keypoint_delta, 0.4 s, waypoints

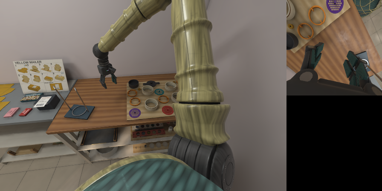R -250 455 619, 0 100 -1, -72 -1 -69, 71. Base. Head -44 43. Camera 677, 0 68 73, 100 0 0

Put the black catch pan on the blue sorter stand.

R549535584492499495506500508 B500500500
